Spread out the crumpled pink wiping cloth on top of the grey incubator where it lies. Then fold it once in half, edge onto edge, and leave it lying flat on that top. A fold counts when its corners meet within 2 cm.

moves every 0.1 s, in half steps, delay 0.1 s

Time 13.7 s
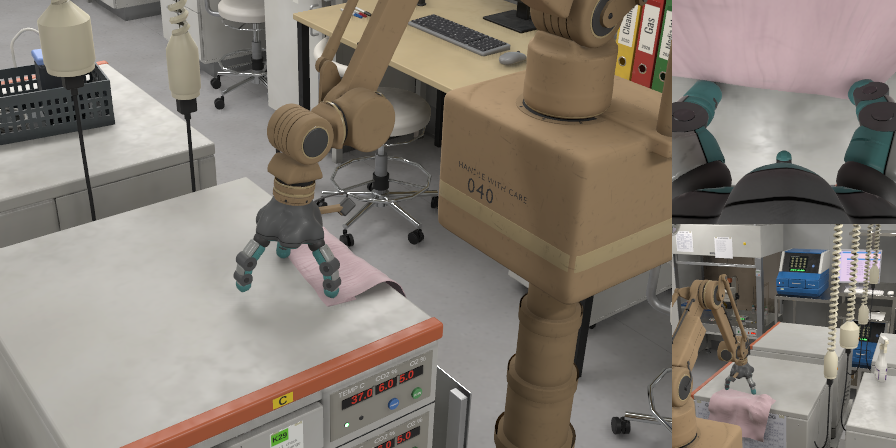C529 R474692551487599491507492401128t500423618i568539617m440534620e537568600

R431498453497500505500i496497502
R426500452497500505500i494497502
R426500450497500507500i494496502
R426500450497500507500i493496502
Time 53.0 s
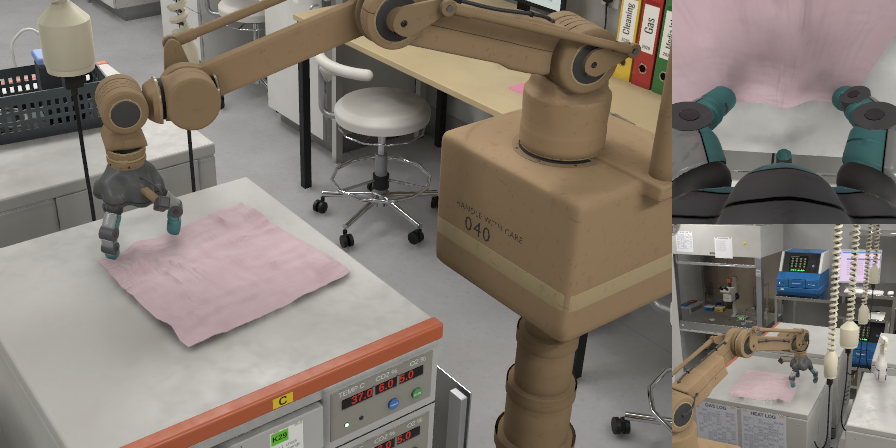C529 R413691584496600505402497481106t500437619i555532620m445532620e515612617

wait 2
R500504500
R500504500502500500500
Rt500502500i498499500m502499500
Rt500505500i494497500m505497500
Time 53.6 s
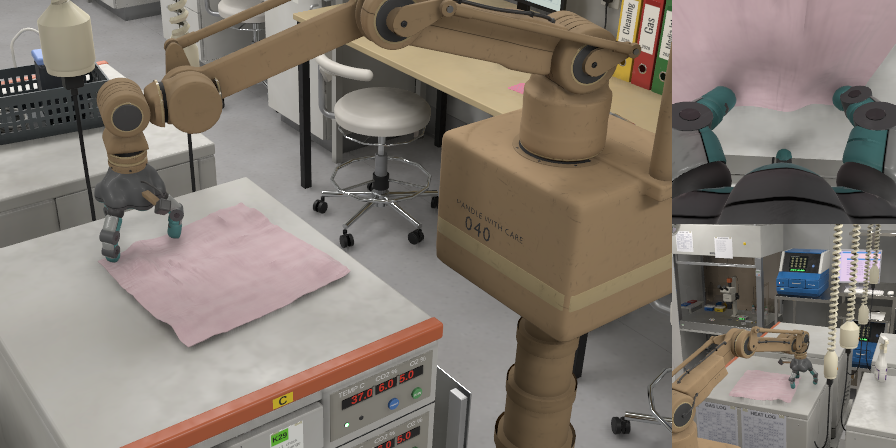C529 R413692584495600504402496482106t500437619i555532619m445532620e515613617

Rt500512500i485492500m513492500
Rt500519498i475486497m523487497
R502504500t500522497i472484495m525486494
Rt500517497
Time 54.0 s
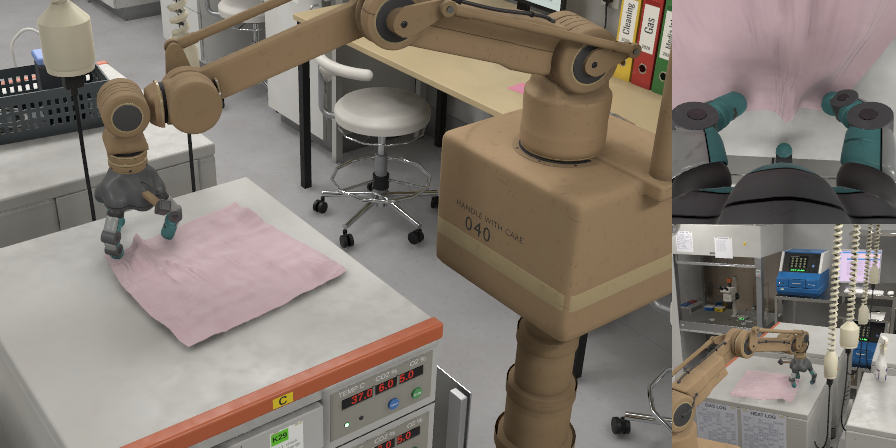C529 R414692584496600505402497482074t500451619i541524619m460523619e515613617

R502502498502500502500t500509498i490494497m508495497
R502500498t500497501i504502502m495503502
Rt500494503i509505504m491505504
R502500500t500489503i514508504m486508504
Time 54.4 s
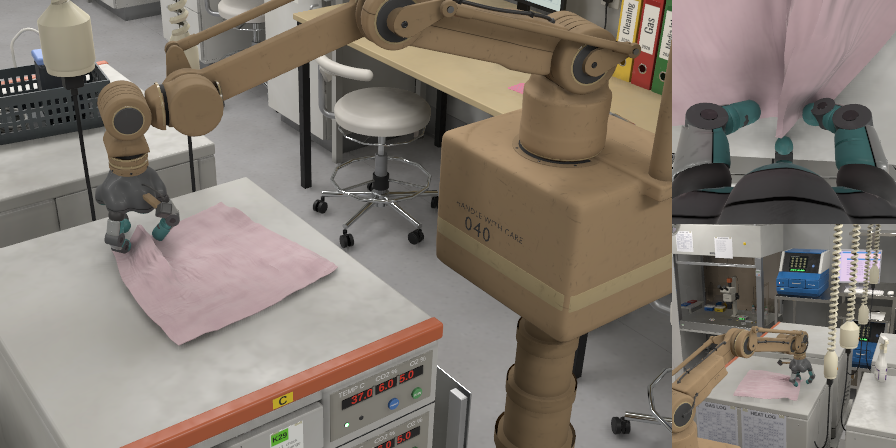C529 R414693583495600506402496482055t500460617i532518617m468519617e515613616

R502500498t500494502i508504502m493504502
R502502498t500491502i509505501m494504501
R502504498t500489501i510506501m494503500
Rt500489501i510506501
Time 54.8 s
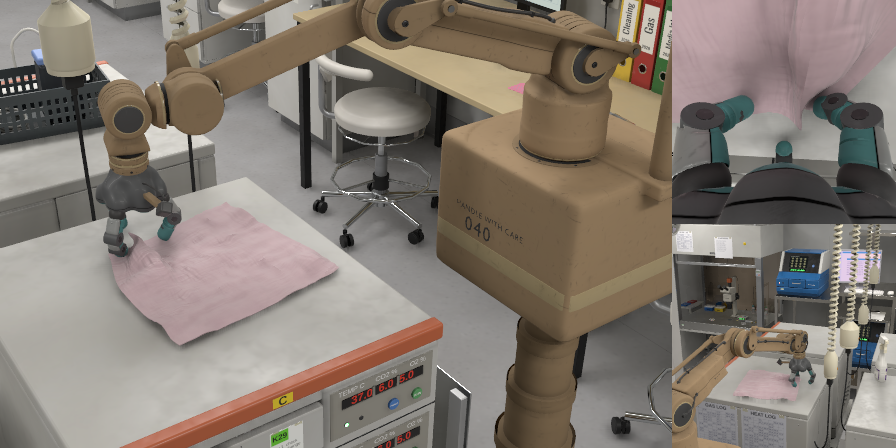C529 R414692583495600506402496482071t500454619i539523619m460523619e515612616

Rt500490500i509505500
Rt500494500i507504500
Ri506503500
Rt500502500i497499500m504498500
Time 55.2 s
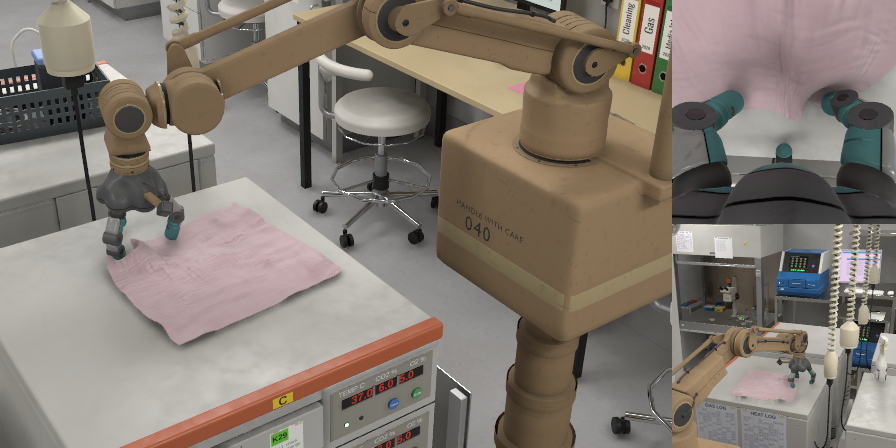C529 R414692583495600505402496482086t500444620i547527619m456525619e515612616

Rt500509499i489494499m510494498
Rt500515498i481489497m517490496
R500504500t500522495i473485491m524486490
R500502500t500519495m519489492
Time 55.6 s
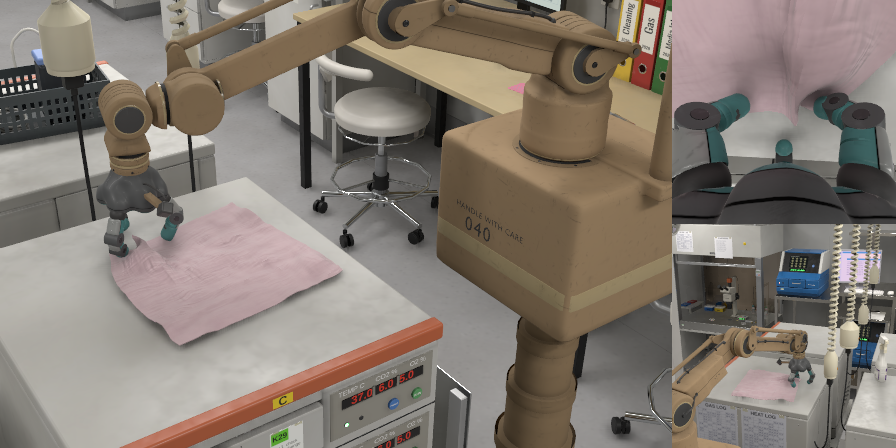C529 R414692583496600506402497482062t500454618i535520618m467519617e515612616

R500500500500500500500t500511498i489493496m510494497
R502498498i498499501m502499502
R504498497t500498502i504502504m496502504
Rt500496503i508505505m491505505
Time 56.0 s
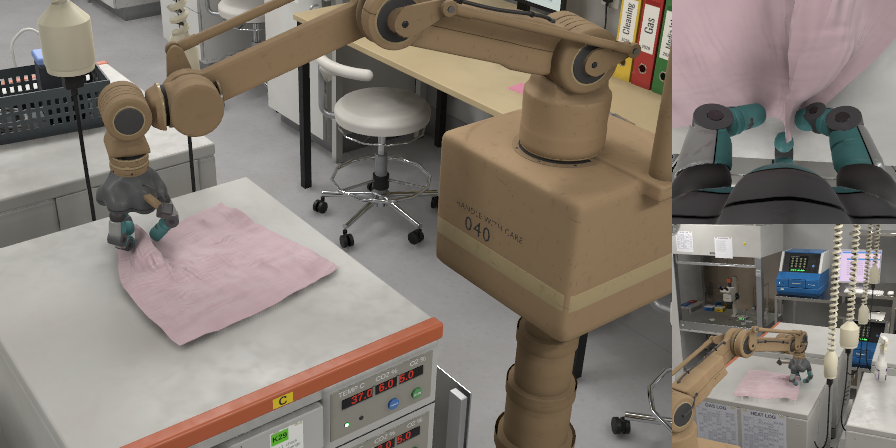C529 R415693582496600506402497482033t500468616i522513614m479512614e515612616

R502500500t500492503i513508505m486508505
R502500498t500495503i509505504m490506504
R504500497
Ri501501501m499500501
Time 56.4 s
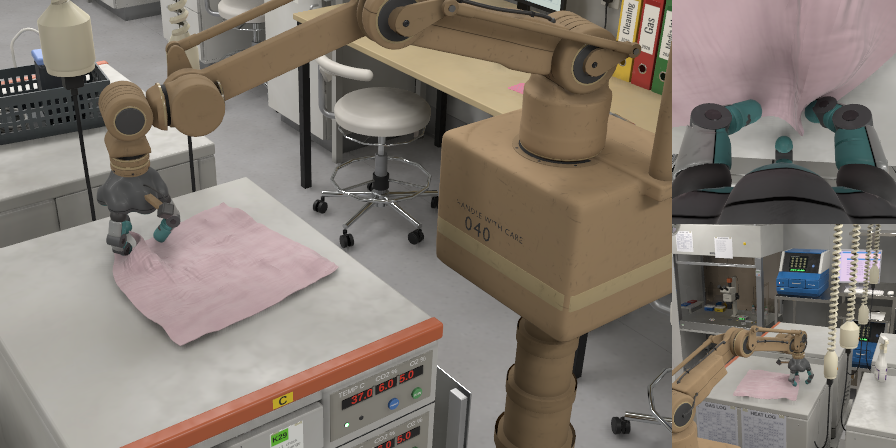C529 R415692582496600506402497482052t500463619i531518619m469518619e515612616

R502502498t500500501i501501501m499500501
R502504498t500505498i493496497m508496497
R503504495t500514494i482490491m519489490
Rt500521488i474485481m527485480
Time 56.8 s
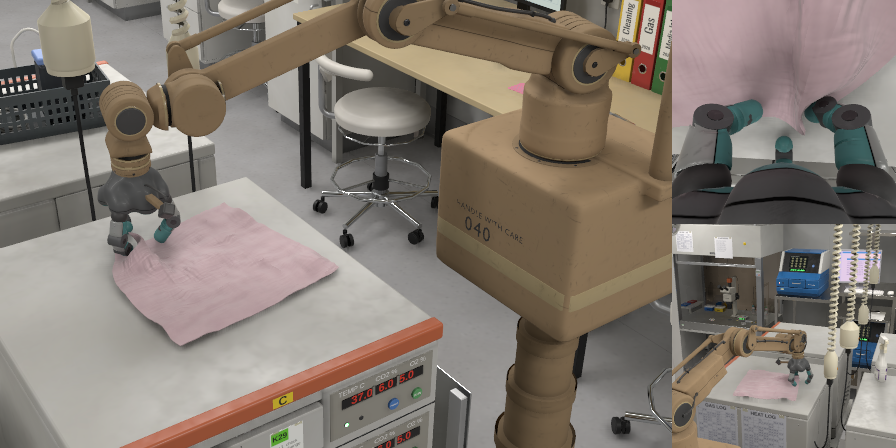C529 R415693582496600506402497482046t500466618i528516618m471517618e516612616

R502500498t500520488i476486481m524486480
R502498498t500512494i486492490m514492490
R504498497t500485510i516509513m484509514
Rt500485512i513508513m486508514
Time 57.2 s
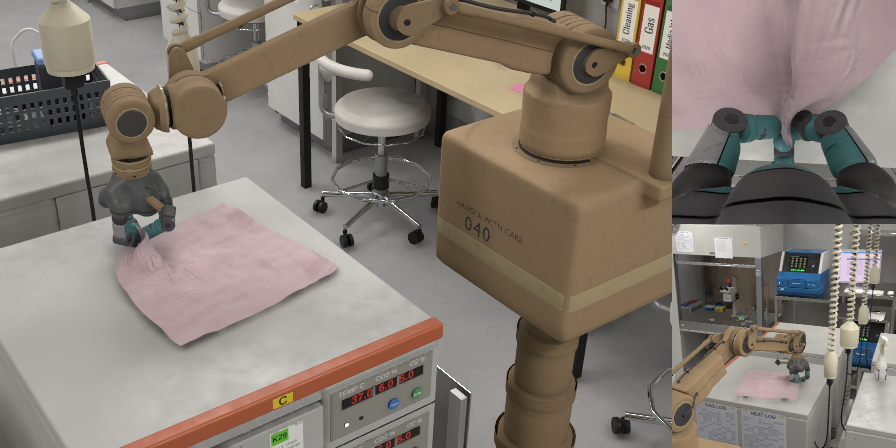C529 R416693581496600506402497482003t500485609i509505607m491505606e516612615

R504500497t500491509i511506511m488507512
Ri503502505m496502505
R502500498t500502502i499499502m501499502
R501502496t500503501i497498500m503498500
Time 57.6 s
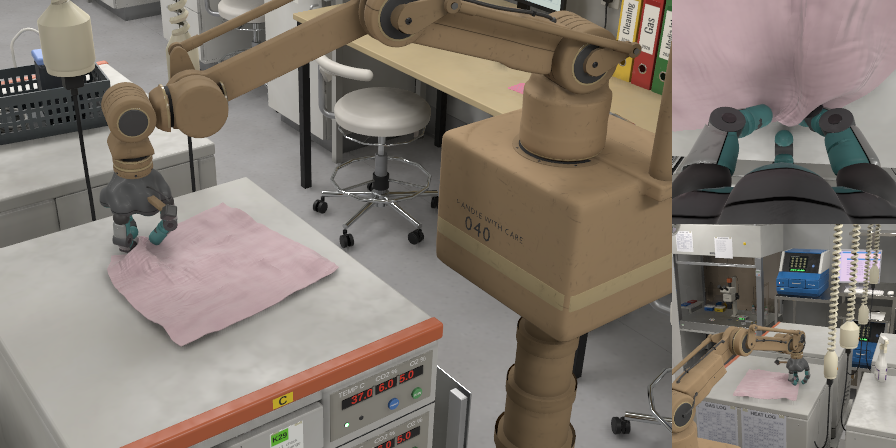C529 R416692581496600506402497482027t500475619i520512620m479512620e516611615

R503502493t500504500i495497503m506497502
R505502493t500505500i495497503m506496502
Rt500505500i495497501m507496500
R504506497t500505500
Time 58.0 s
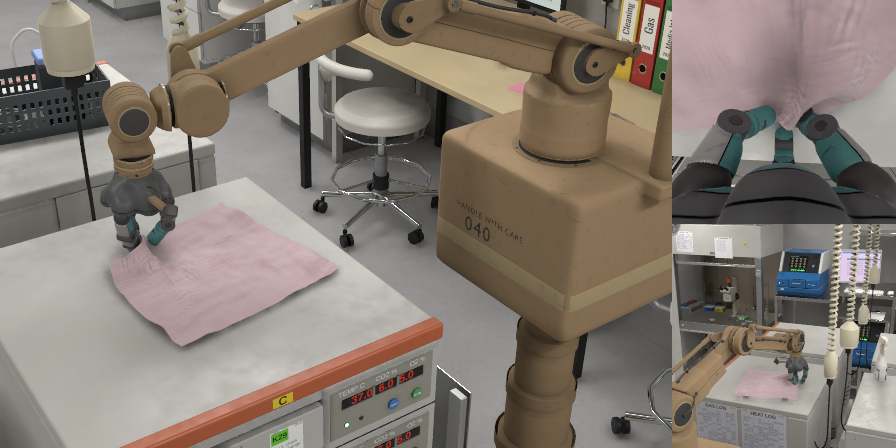C529 R417692580495600505402496482015t500480620i513507621m484509623e516610615

Rt500505500i499499500
Rt500505500
Rt500505500
Rt500505500
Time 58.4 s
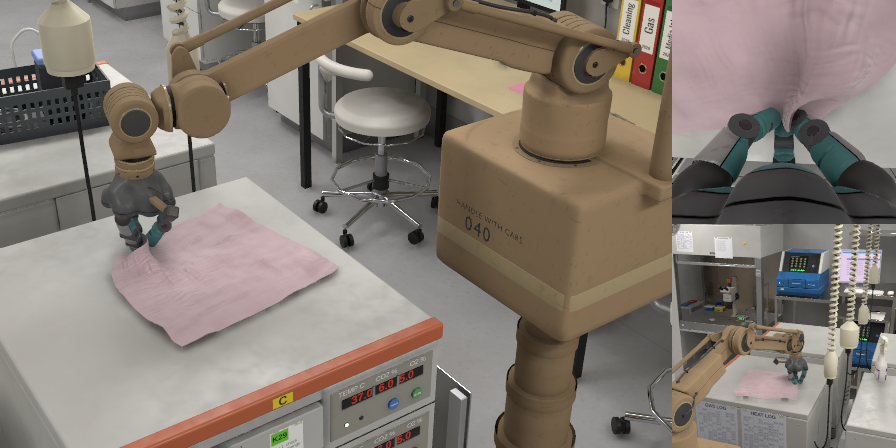C529 R417692579495600505402496482006t500486620i511506621m488507621e516610615

Rt500505499
Rt500503499
Rt500508495i493496496m507496496
Rt500517487i481489483m520488483
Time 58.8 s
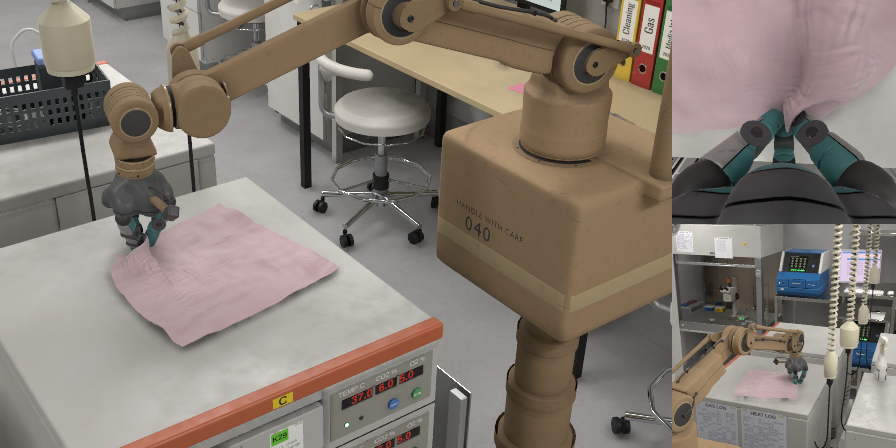C529 R417692579496600505402497482004t500489620i511506621m489506621e517610615

Rt500525478i471484468m528484469
Rt500527476i470483464m526485469
Rt500528474i470482462m524486469
hold
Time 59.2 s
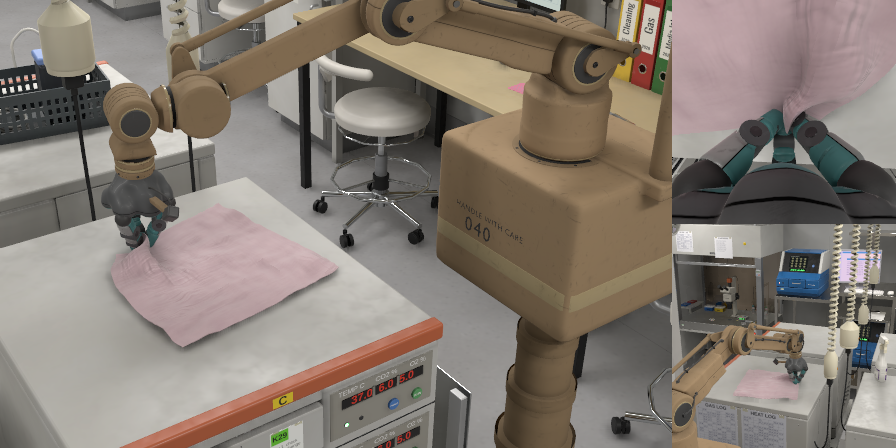C529 R417692579495600505402497482000t500489620i510506620m495503617e517610615

Rt500528473i469482461m524486468
R500502500
R501490496505500503500
R503474490509498509500
R507452481512498510500
R512436474512500510500
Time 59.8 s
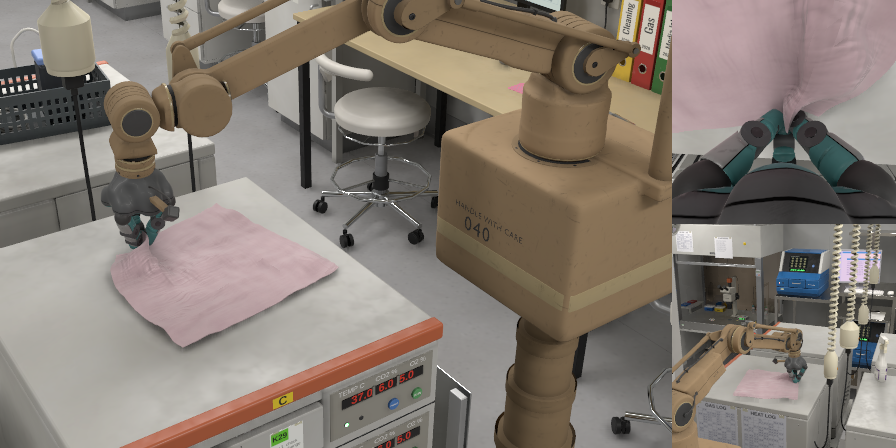C529 R417690578493599508402494481000t500489620i510506620m496503617e518608614

R513432464512500510500
R514436456512498512500
R516446445514498512500
R520454441514498512500
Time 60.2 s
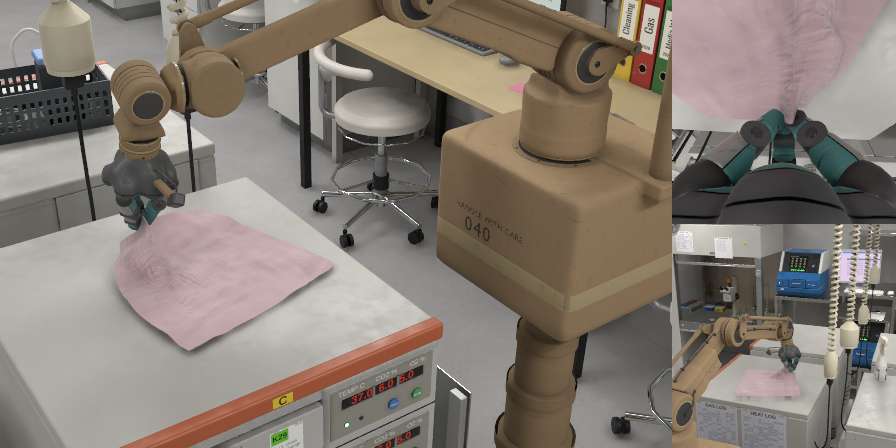C529 R420677571485597517403488480000t500489620i510506620m496503617e523601609

R521464434514498514500
R522472430516498514500
R526482428516500514500
R530490427516500514500
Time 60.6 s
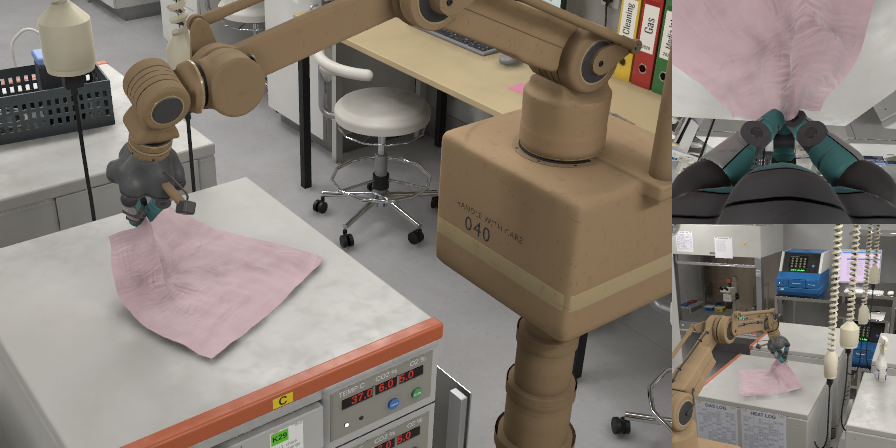C529 R424668556475593528405481476000t500489620i510506620m496503617e528602599

R537500432516498516500
R544508437516498514500
R548520443514498514500
R549532447514498514500
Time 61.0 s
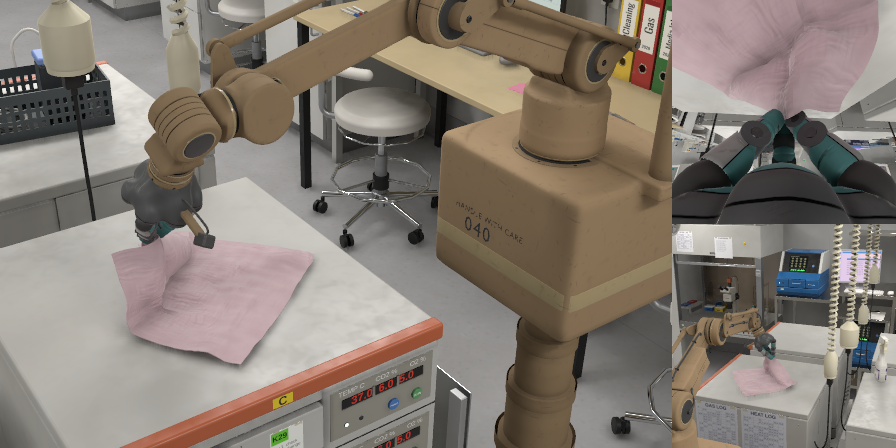C529 R431668543466587537407475473000t500489620i510506620m496503617e532605592

R544544453514500512500
R539552460514500510500
R530562467514500510500
R527564474512500510500
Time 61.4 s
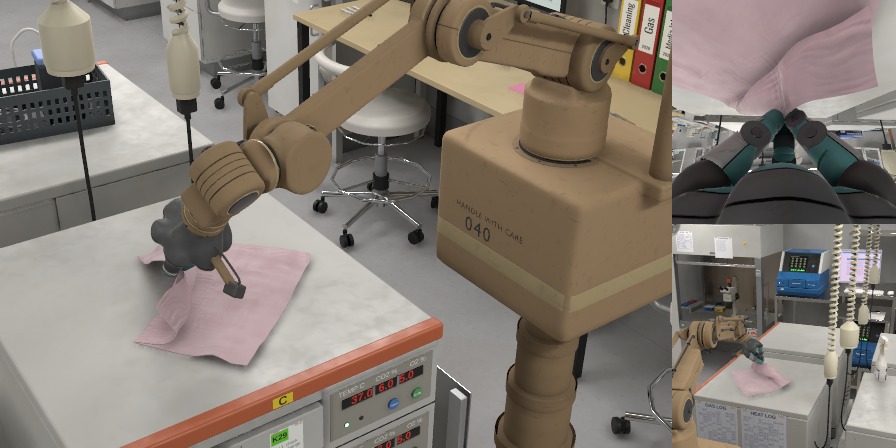C529 R440677533458579545410469470000t500489620i510506620m496503617e537609585

R520554481511498508500
R512540488511498508500
R507522495
hold
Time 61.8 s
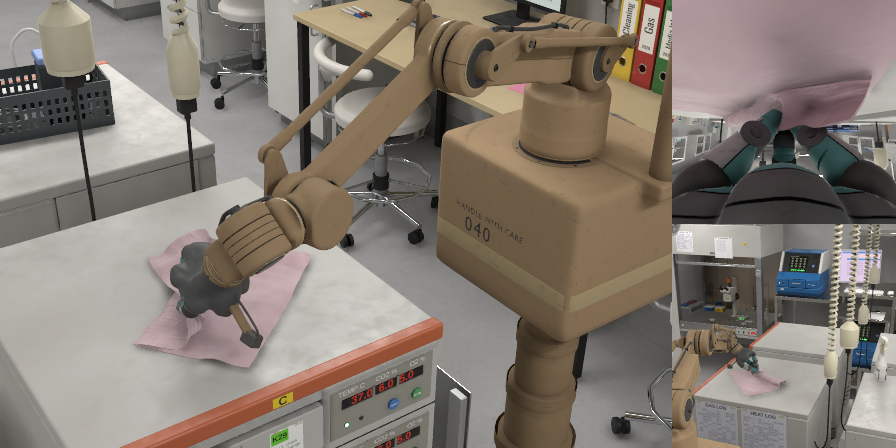C529 R444688529452571551413465466000t500489620i510506620m496503617e538619579

hold
hold
hold
hold
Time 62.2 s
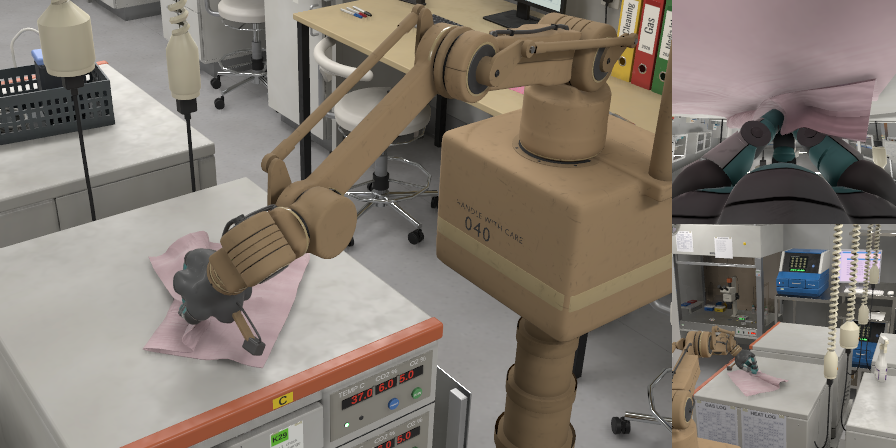C529 R445689529452571551413465466000t500489620i510506620m496503617e538620579

R500490502500492502500
R503480504498484502500
R505470503498478502500
R505464503501476504500
